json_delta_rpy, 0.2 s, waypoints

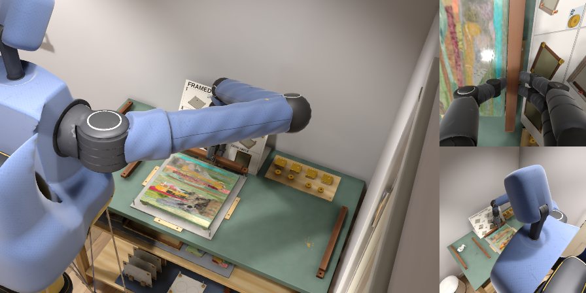R 709 -275 77, 3 2 -100, 100 0 3, 18, tips 0 -21 175, 15 19 177, -15 19 177. Base. Camera -646 -862 1571, 66 28 -70, 43 -90 5

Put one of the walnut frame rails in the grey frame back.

{"arm": {"position": {"x": -1.7, "y": -1.0, "z": -0.6}, "rotation": {"roll": 0.1, "pitch": 0.0, "yaw": -0.1}, "grip": 0.02, "thumb": {"thumb_x": 0.0, "thumb_y": 19.7, "thumb_z": -8.1}, "index": {"index_x": 0.0, "index_y": -16.4, "index_z": -6.2}, "middle": {"middle_x": 0.0, "middle_y": -16.1, "middle_z": -5.9}}, "base": {"forward": 0.0, "left": 0.1, "turn_left": 0.0}}
